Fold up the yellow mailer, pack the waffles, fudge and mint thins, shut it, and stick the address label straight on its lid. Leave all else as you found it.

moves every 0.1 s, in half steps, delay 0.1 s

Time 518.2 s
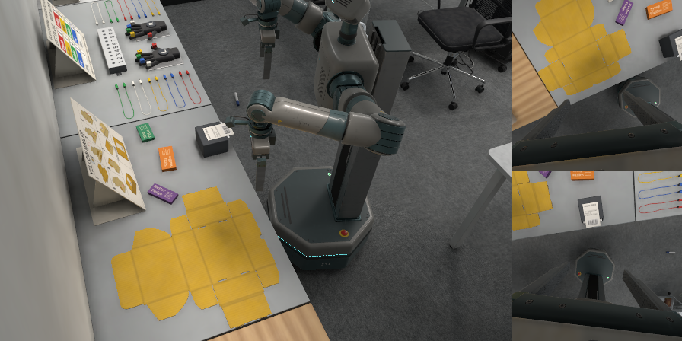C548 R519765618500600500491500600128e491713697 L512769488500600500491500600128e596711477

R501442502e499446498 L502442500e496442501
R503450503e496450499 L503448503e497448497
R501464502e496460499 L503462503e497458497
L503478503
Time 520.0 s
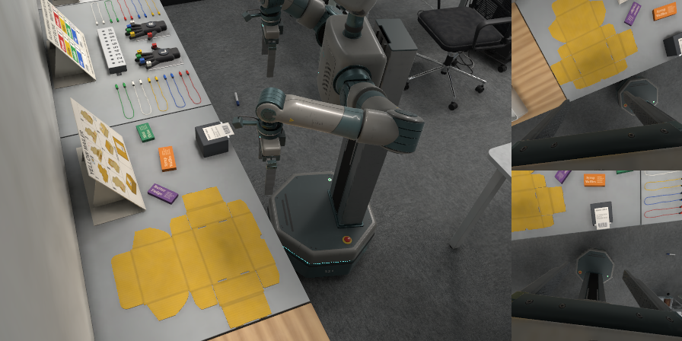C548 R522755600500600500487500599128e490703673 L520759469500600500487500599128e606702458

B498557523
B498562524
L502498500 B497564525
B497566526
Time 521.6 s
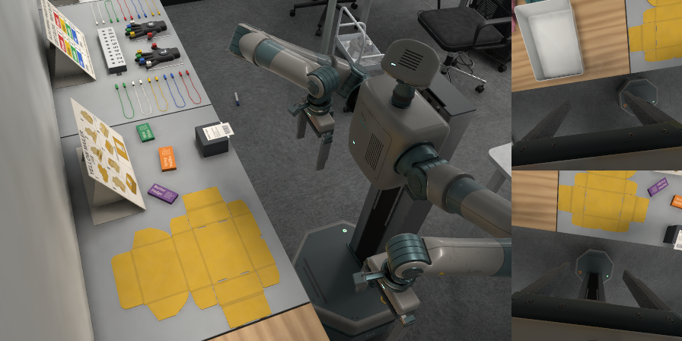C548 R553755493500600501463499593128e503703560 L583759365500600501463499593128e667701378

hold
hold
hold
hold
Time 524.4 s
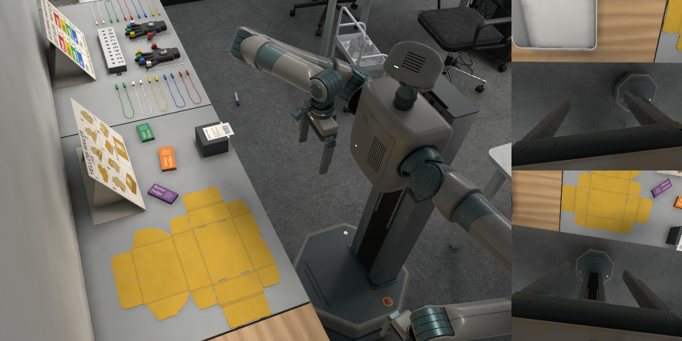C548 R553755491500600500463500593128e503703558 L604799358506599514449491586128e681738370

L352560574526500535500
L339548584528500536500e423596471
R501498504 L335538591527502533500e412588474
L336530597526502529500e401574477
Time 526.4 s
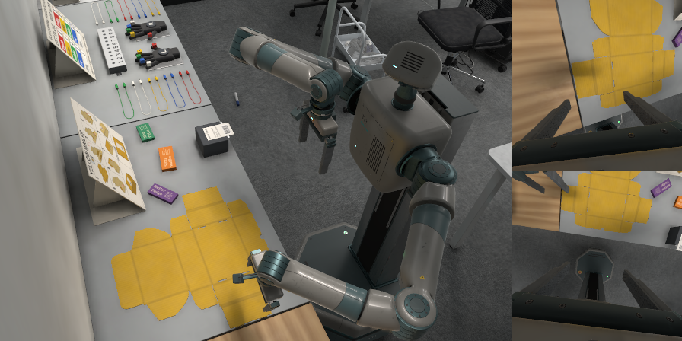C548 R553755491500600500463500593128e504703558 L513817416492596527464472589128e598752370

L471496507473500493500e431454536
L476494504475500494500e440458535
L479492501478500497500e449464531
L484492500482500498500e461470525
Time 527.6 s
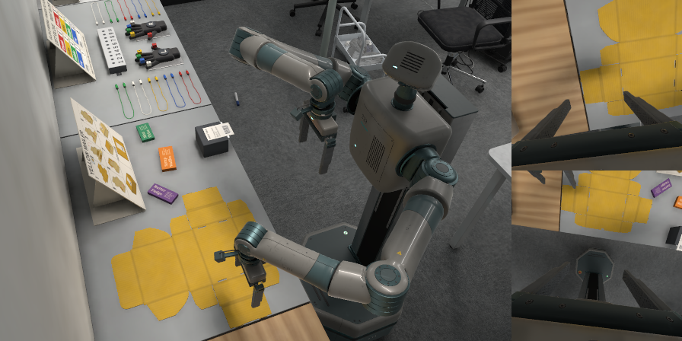C548 R553755491500600500463500593128e504703558 L506817416498600505463495593128e585741377

hold
L501496504
L502494507
hold
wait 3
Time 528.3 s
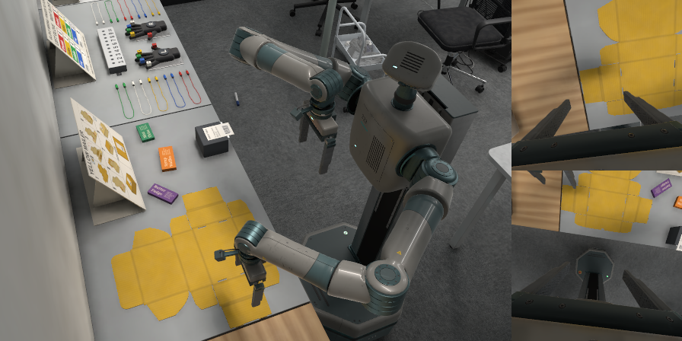C548 R553755491500600500463500593128e504703558 L507816417498600505463495593128e585741377

R481518510 L501502502
R460538519 L501506502
R433564529 L501512502
R415582536 L500516502
R402592539 L500522502
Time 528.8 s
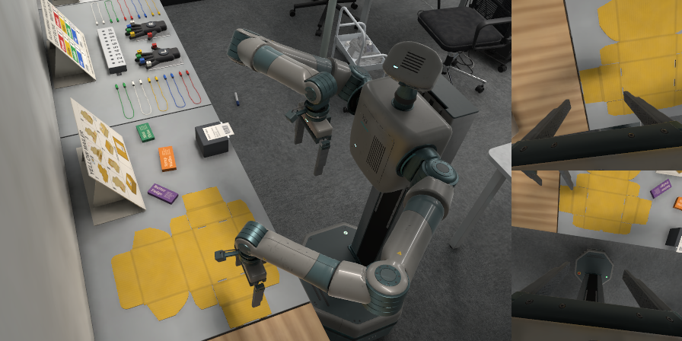C548 R547761493500600500463500593128e499710563 L507817416498600505463495593128e585742377

R397598542e458594576 L501524502
R397600542e466590578 L501528502
R397600542 L501530502500498500497
R397600542 L501534502
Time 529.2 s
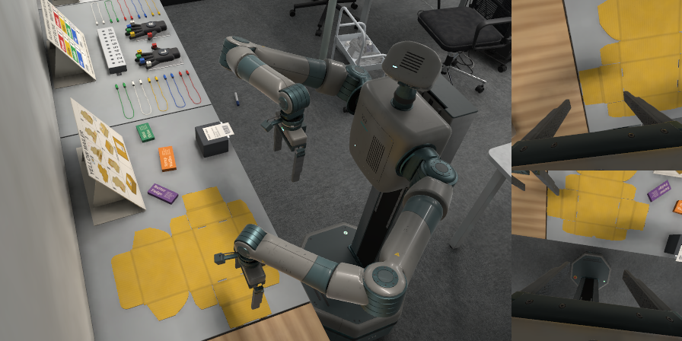C548 R531776499501600500463500593128e493724575 L506821416498600505463495593128e585744377

R397598542 L501536502
R394598544 L501538502
R394598544 L502538500
R394598544 L502536500
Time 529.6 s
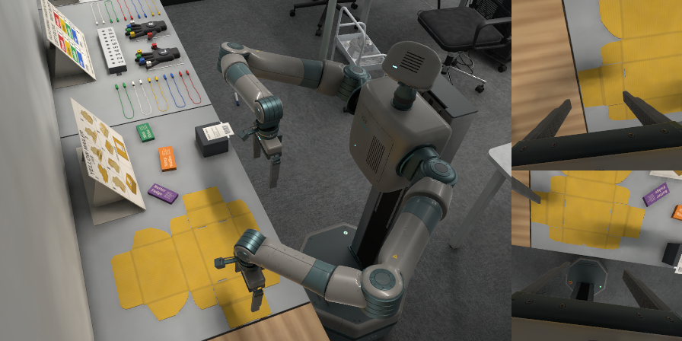C548 R515791505501600500463500593128e490737587 L506827417498600505463495593125e584747377

R394598544e501568564 L502538500500500502497
R394598544498500501500e504566559 L501538502
R394598544e506558557 L501538502
R394598544e508560549 L501536502e493518504
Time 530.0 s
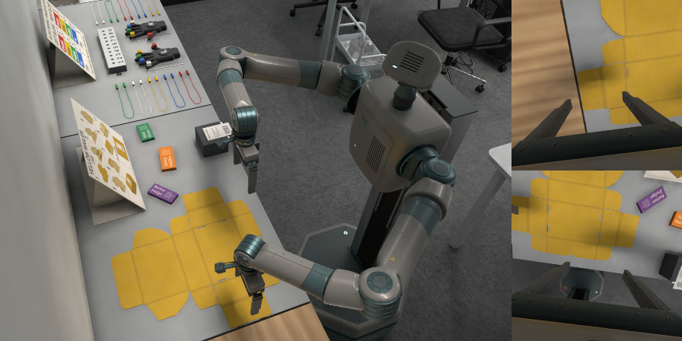C548 R498806511501600500463501593128e491748596 L506833416498600505463495593122e584750377

R394600544498500501496 L502536500
R395598542 L502530500
R397602542498500501500 L502528500
R399604541496500501500 L502526500
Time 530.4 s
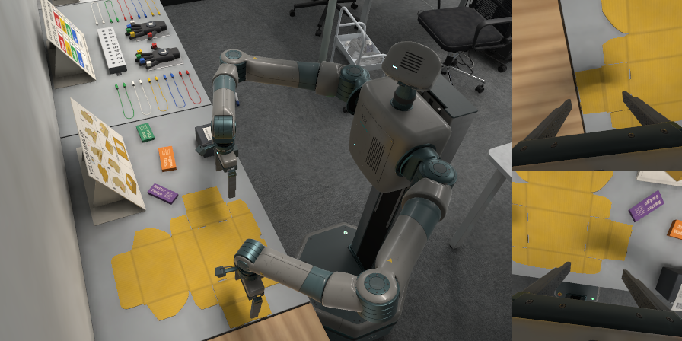C548 R482822517502600499463502593124e492757603 L506839416498600505463495593122e583753378

R404604538496500501496 L502522500500500500497
R420598532494500500500 L502518500
R440586524 L501514502
R463560516
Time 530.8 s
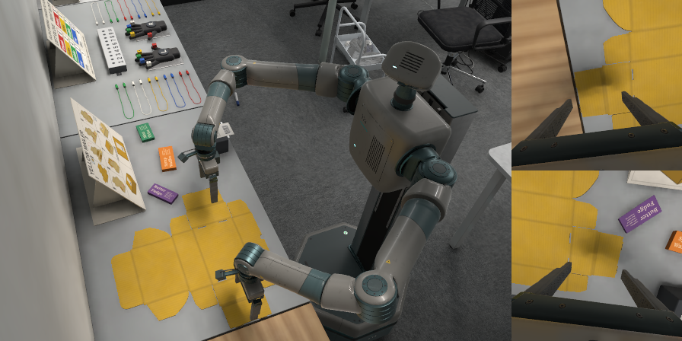C548 R467838522502600497463504593120e493765605 L506843416498600505463495593119e583755378

L502504500
R495512503
hold
hold
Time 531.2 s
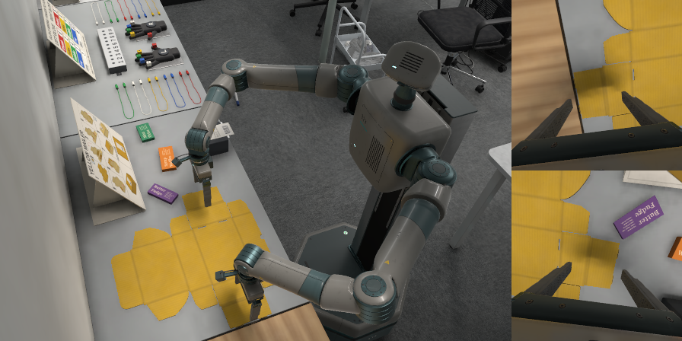C548 R464844524502600496463505593120e493767606 L506844416498600505463495593119e583755378

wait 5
R504496501
R504494501 L502498500
hold
hold
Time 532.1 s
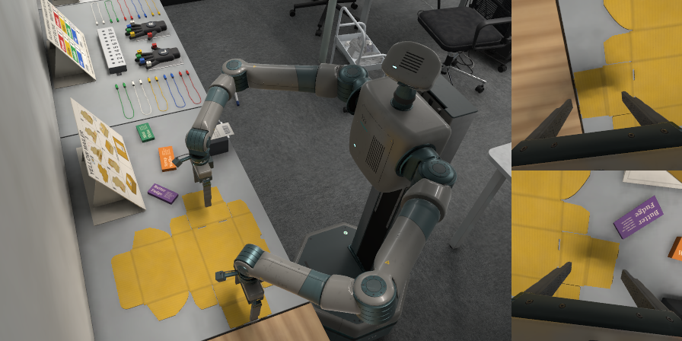C548 R464843524502600496463505593120e493767606 L506844416498600505463495593119e583755378

hold
hold
R502520500 L501520502
R502542499 L500542506
R503560497 L500558508
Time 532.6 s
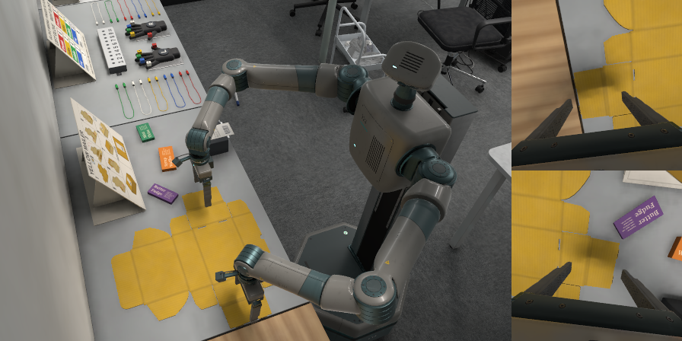C548 R464845524502600496463505593120e494768606 L506846417498600505463494593119e583757378

R503560497 L498560508
R503548495498500500500 L499548506
R505532497 L500534506
R506518491 L500518508
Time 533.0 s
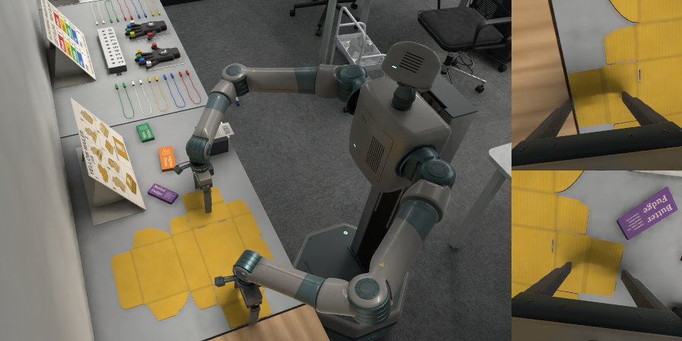C548 R464854523502600495463505593120e494772604 L506854418498600505463495593119e581761379

R508508485 L497506514
R508498485 L497500514
R507494489 L497496514
R503488495 L500490508
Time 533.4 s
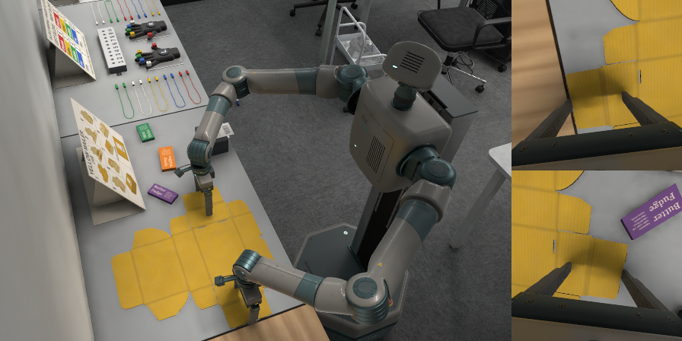C548 R465855521502600496463505593121e494773603 L505855418498600504463496593120e580762380

R503484497 L500486506
R501486502 L504488501
R500494508 L505494495e502498499
R500504508 L503504495e498498501
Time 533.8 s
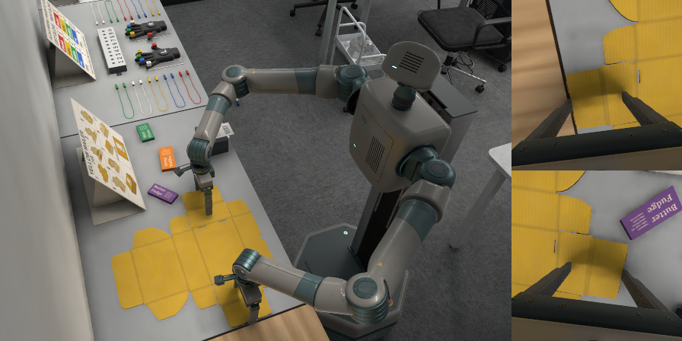C548 R465853521502600495463505593120e494772603 L506854418498600505463495593119e581761380

R501510504 L503510497e497506503
R503510497 L499510504e490506508
R504504491 L497504512
R507492489 L497492514
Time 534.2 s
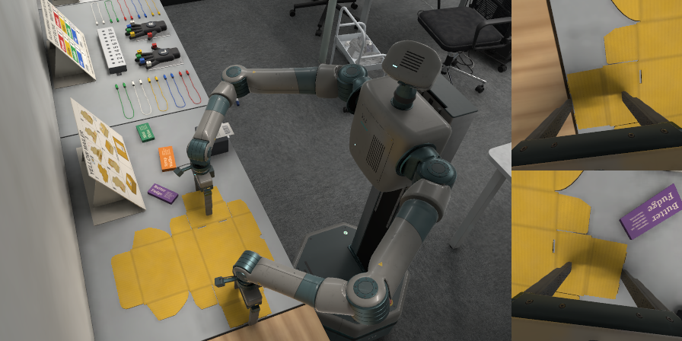C548 R465855522502600495463505593121e494773603 L506855418498600504462495593120e580761380

R506478491 L497482514
R504464491 L499466514
R507452487 L498452516
R511446482 L497444520
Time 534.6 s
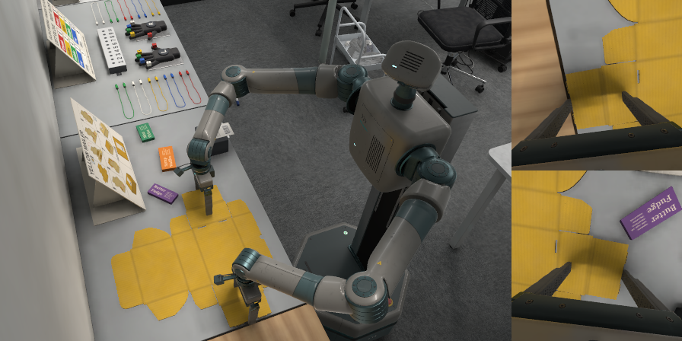C548 R465851521502600496463504593122e493771603 L505852419498600504462496593120e580759380

R512442476 L494442525
R514444468496500499500 L490444533
R515446463494500499495 L486446540506500501496
R518456459492500498500 L485454542507500504500
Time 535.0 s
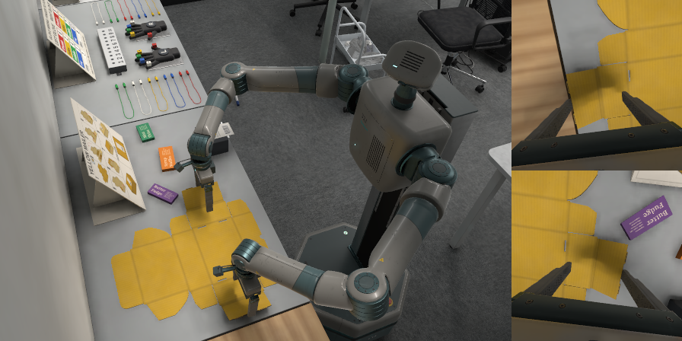C548 R466843518502600496463504593118e492767601 L504843422498600504462496593118e579755381

R518468461491500496489 L487468542509500504488
R514494470491500496500 L490494533509500504500
R509518482493500496487 L495518521510500502487
R506544491496500499500 L500544508504500501500e492524506
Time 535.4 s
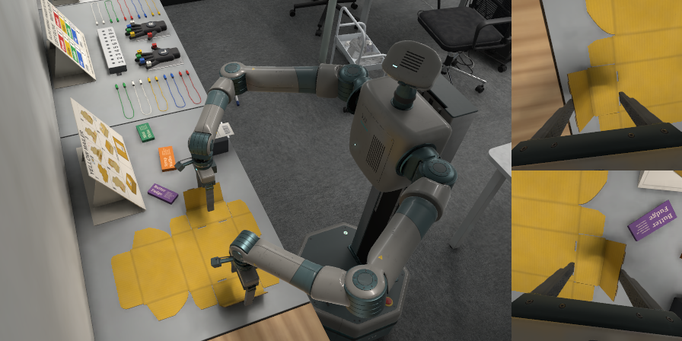C548 R468840513503600492463508593095e492767599 L502841427497600508463492592094e578755382

R502562500503500503484e501526486 L502562500496500499484
R500568506511500505500 L505568495488500497500
R498566510517500508469 L504564493483500494470
R500552510520500509500 L506552491479500493500
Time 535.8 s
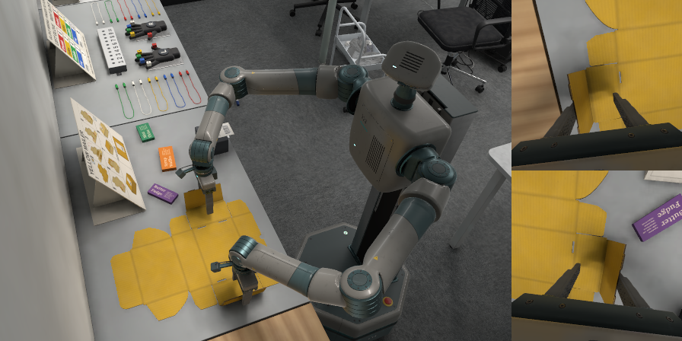C548 R468850514502600496463504593050e492770597 L502850426498600504463495593050e575758384

R497536512522500510478 L507536489477500492477
R498518508521500507500 L504520493479500493500
R503508505517500506500 L505508497483500494500
R513504507 L516504504
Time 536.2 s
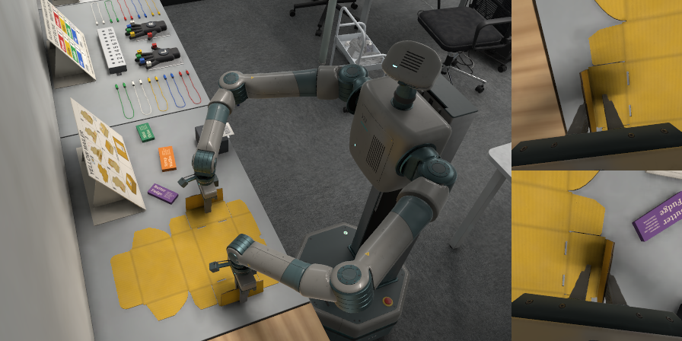C548 R468854515498600506463493593028e492771591 L503855425502600494463506593027e570759388

R528502513 L529502509
R545500519 L546504515
R558502523 L561504521
R568502525 L570506526
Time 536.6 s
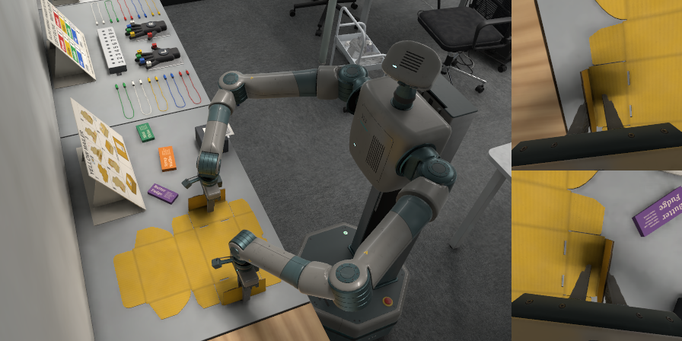C548 R472854517496600508464491593028e492771593 L507854427503600492463509592027e571759387

R573502529 L576506527
R573502529 L576506527
R571502528 L574506527
R564502524 L568506525e516500487
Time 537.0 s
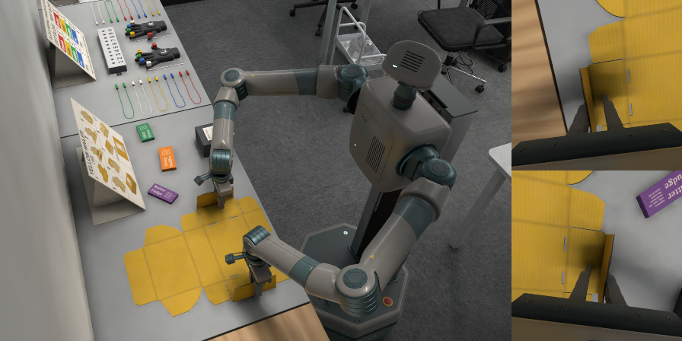C548 R482854521496600508463491593028e493772598 L517854431502600492462509592027e576759383

R554502522500500498526 L559506521500500498527
R539500518497500497500 L545504511502500499500
R523500514491500496540 L529502507508502500540
R509494515485500494533 L517496498514502503532
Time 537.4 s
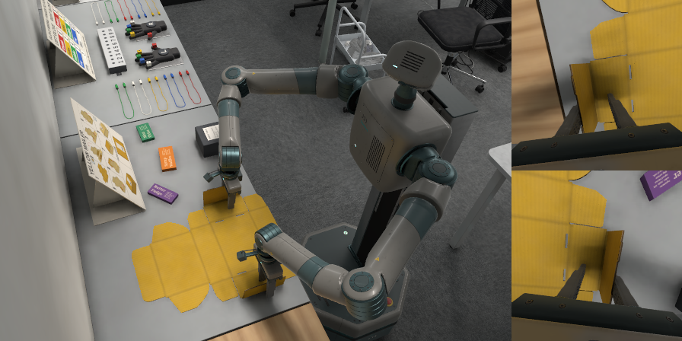C548 R489854524497600507463493593081e494772603 L524854433502600493462507592073e579758381

R501484515481500493531 L511488490519500507539
R495464521481500493500 L511468482519500507500
R494444525485500494508 L512446476517500506508
R494432525 L512432476
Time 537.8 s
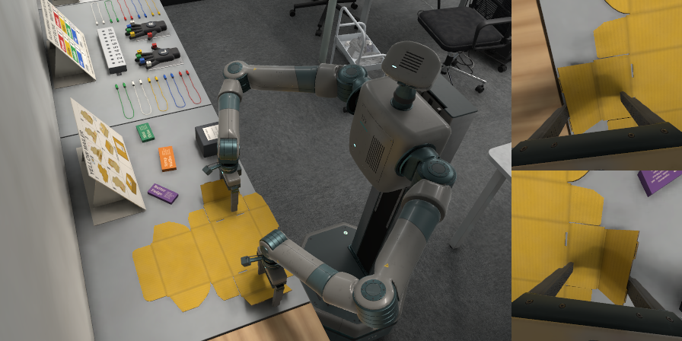C548 R488850526501600497463503593120e496771612 L526851431499600502463497593120e587758375

R490430524 L508428475
R470434511498500500500 L486434472
R450442494 L460442471e489468503
R436458468 L430458483e459478523
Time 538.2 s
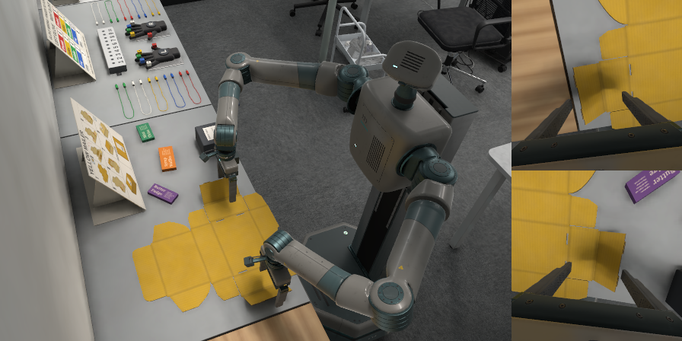C548 R484840529502600495463505593120e496766616 L525841427498600505463495593120e592753373

R428474441 L408474498e435486539
R426488418 L388488511e415500553
R421496404500500500500 L375494521e403506567
R425506395 L373506528e399512574
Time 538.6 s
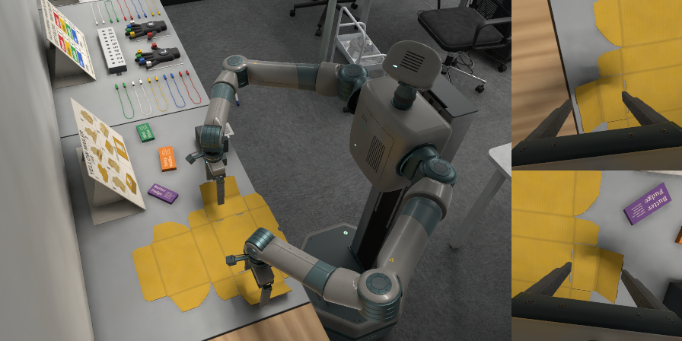C548 R473837518502600495463505593120e493764603 L509838427499600505463495593120e581751379

R434518393e480510373 L380518534
R453534406e487514387 L404534540
R473542425e494520410 L431542538
R491536452 L462536530
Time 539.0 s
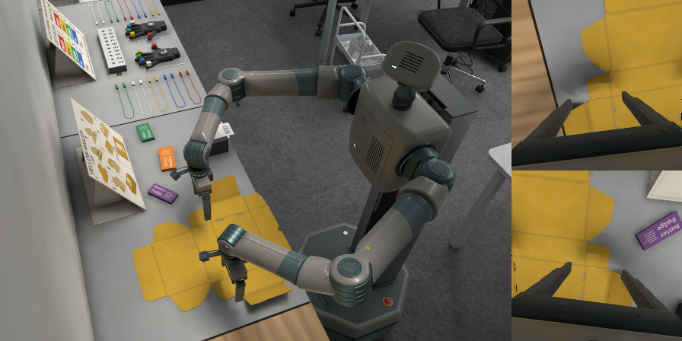C548 R464842503503600496463505593120e490766586 L492842432499600505463495593120e567754390

R498522475 L483522518
hold
R502502499
hold
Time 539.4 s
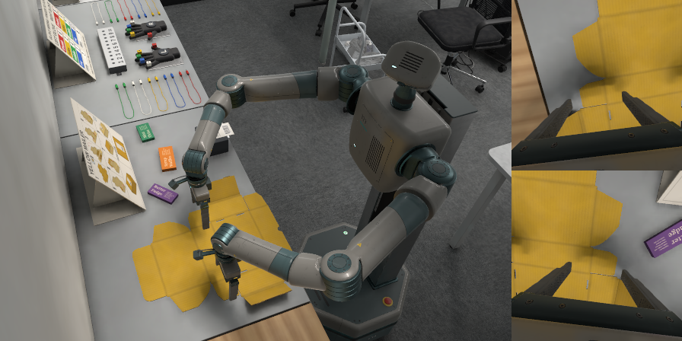C548 R464844499502600495463505593120e490767583 L490845434498600505463495593120e565756393

L502500500
hold
hold
R499516504500498500500 L502518507500498500500
R495536503500496500500 L502536515500496500500
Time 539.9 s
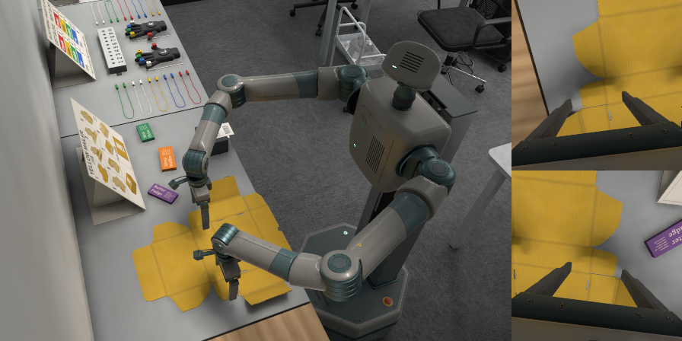C548 R464845499502600495463505593120e490768583 L490845434498600505463495593120e565756393

R495552503 L500552516
R498554500 L499554512
R500542498 L498542508
R505530495 L500528506
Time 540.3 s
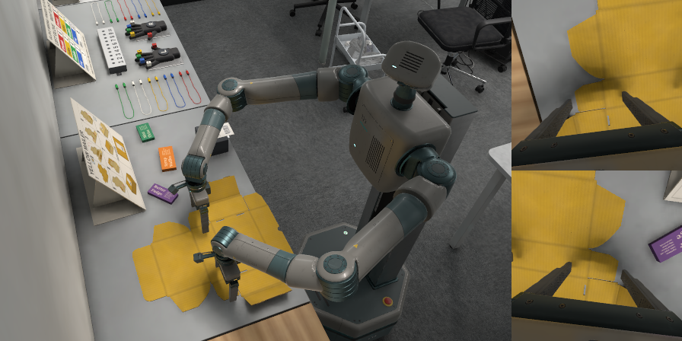C548 R463853500502600495462505592120e491772582 L489853436498600505461495592120e563761395

R506514491 L500514508
R507506489 L499506512
R508500485 L498502516
R508498485500500500497 L495500519502500500497
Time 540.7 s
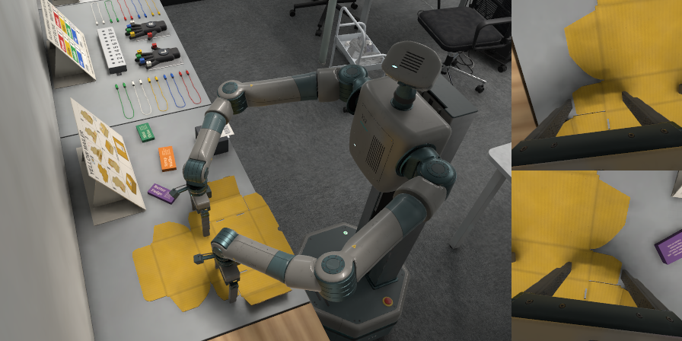C548 R464855498502600495462505592120e491773580 L489855437498600504461496592121e562762396

R507490487 L496492517
R504478491498500500491 L497482514504500501489
R506464491496498499500 L499466514505500503500
R510450484490498498477 L497450520509500504477
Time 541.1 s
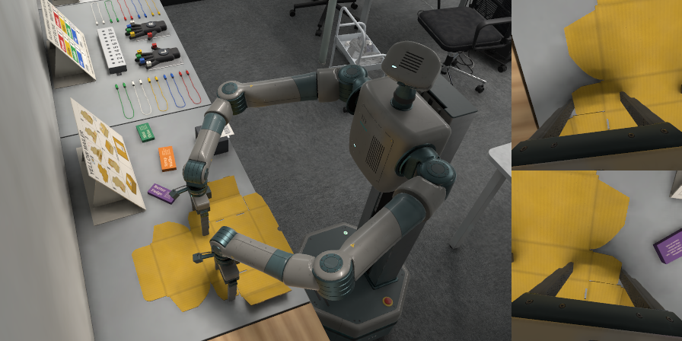C548 R463853498501600497462503592112e491772580 L489854437499600503461497592111e562762396

R510442484486498497500 L497440520513500507500
R518438467477498492473 L491436537522502510473
R519444466470498488500 L490444541530502512500
R525456449459498484478 L482456555541502516478e530512470
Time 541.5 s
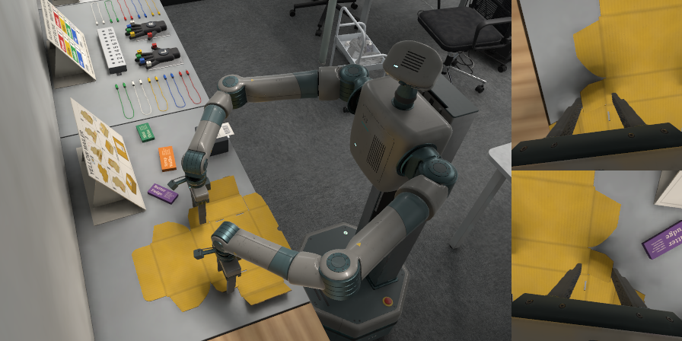C548 R463842499502600493462507592070e490767583 L489842436497600506461493592069e564757393

R525480449455498481500 L482480557545500517500e535530467
R527504443452500478492 L478504565549500518491e536548470
R527518441454500478500 L477518566549500518500
R527534441455500481496 L477536566548500516496
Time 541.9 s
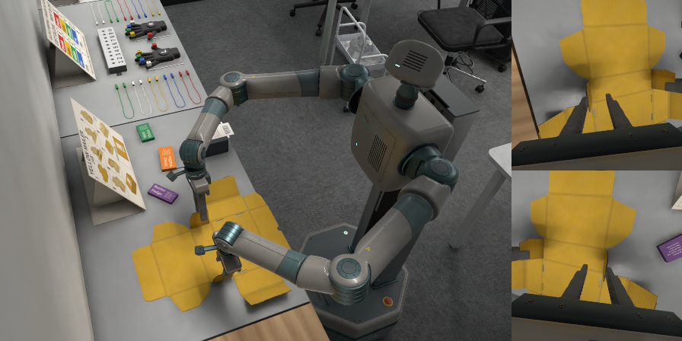C548 R467836491511596472463530588043e491770588 L486836444488596526463471588043e569759389

R526554445465500483500 L481556561538500514500
R522568452474500489500 L483572551527500509500
R520548453 L482548547
R521536466 L492536539
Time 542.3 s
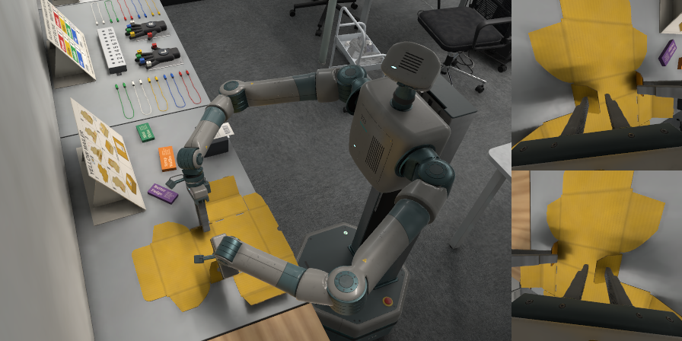C548 R469845483518589458466545582041e493780589 L482845452483589542465455582040e570770389

R518532478 L497530528
R512528486 L498526518501500502500
R504518491 L496518509
R501506496 L499506504
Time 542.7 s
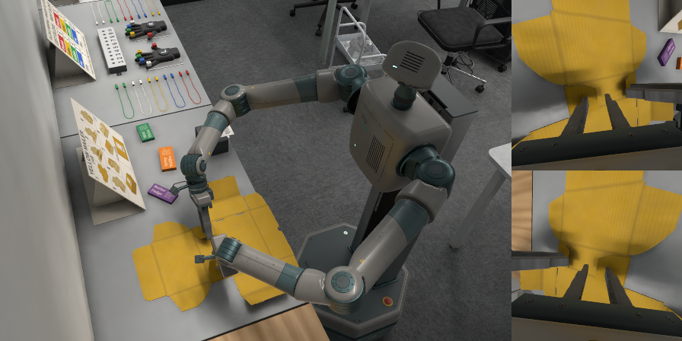C548 R472849480518588457465547581041e494783587 L481850456482589543466453582040e569773391

R498482508 L504484493
R495462521500500500504 L511462482500500500504
R487448534506500501500 L516448467494500499500e511462482
R485446546511500505510 L521446456489500495506
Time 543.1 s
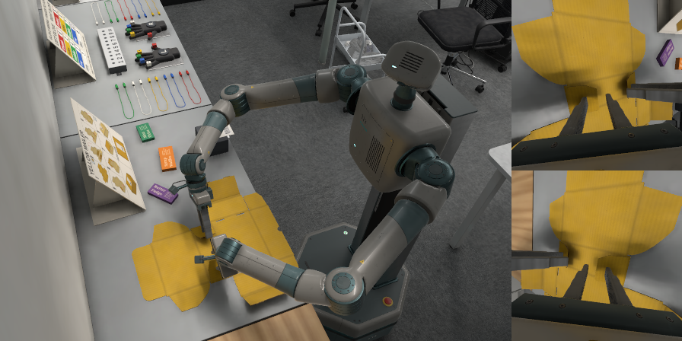C548 R471846482518589457465546582045e493781589 L482846454482589543466454582044e570771389

R481454553521500507500 L523456448479500493500
R480468557528500511506 L524468446472500489506
R481480553534500513500 L523482448466500487500
R488492549535500515500 L525490457465500485500
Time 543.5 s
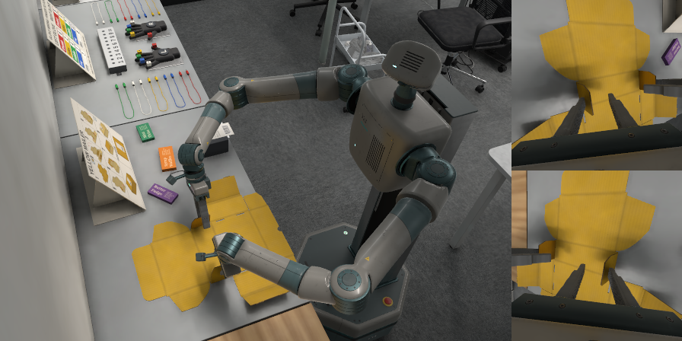C548 R467840490513594468463534586056e492773590 L485840446486594531464466587056e570763388

R524498543532500512500 L544498482468500486500
R562500540526500511495 L563500512474500487512e487468509
R600500537522500512500 L571506545479500485500e479478519
R623500535517502515489 L566512568484502480525e456486543
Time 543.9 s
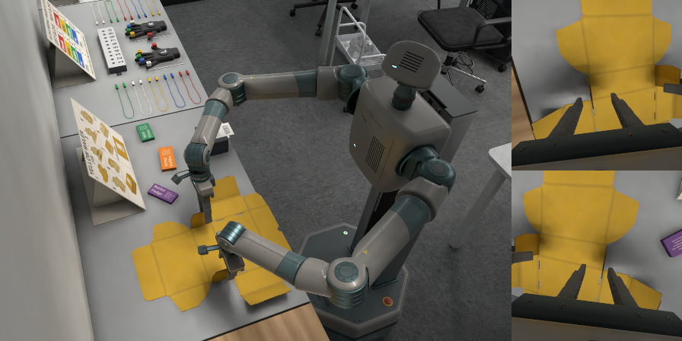C548 R473840496507598483462518591051e491769590 L493841445493598517462482590068e568757389

R639498528513502516500 L537524592489502470500
R645500524510502517490 L506536607493502461523
R649500521508500518500 L486542614495502455500
R652500519507500520490 L478544612497504456504
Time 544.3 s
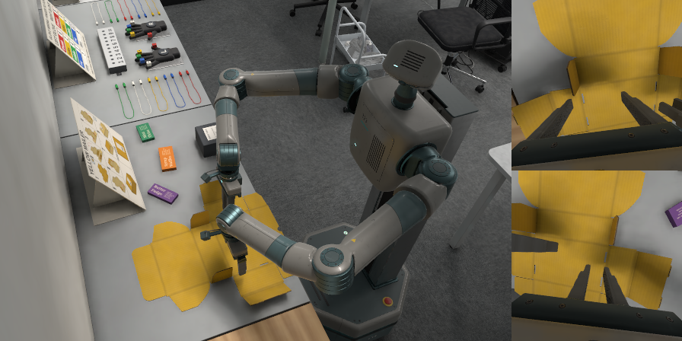C548 R494840500497599489461509592032e491768592 L496845460511599512460493591116e556759403

R656500518507500520500 L482548588498504467500
R656502518505502520488e497514439 L490550557499502479500
R653514524503502521500e497526435 L497546528
R645530530499502522491 L502536509
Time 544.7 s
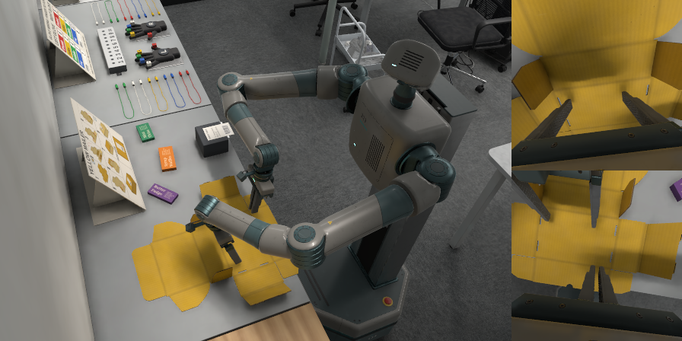C548 R517841504485599492461502592009e491770585 L493853471527596511461500592121e546766420

R626540533495500519500 L501530502
R603540532494500515500 L502528500e495512513
R568528523496500509500 Le498516510
L502528500
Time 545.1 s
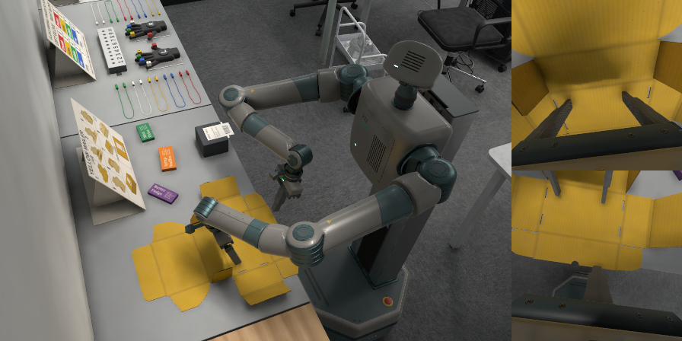C548 R535846509475596489461500592000e493779576 L493854471526596511461500592120e545767422

R513506505500500502500
hold
hold
hold
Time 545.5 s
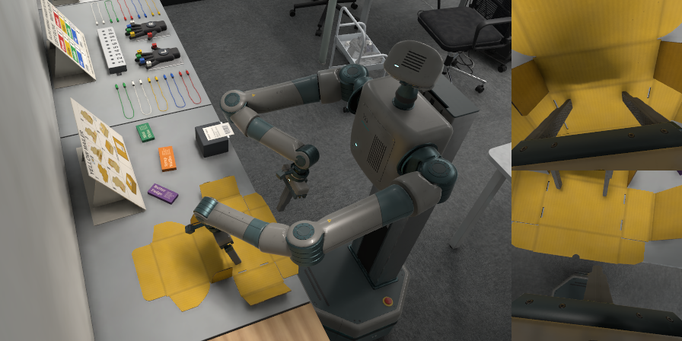C548 R537847509474596489461500592000e493780575 L493854471527596511461500592120e545767422

R498500500
hold
R496502499
R494502499
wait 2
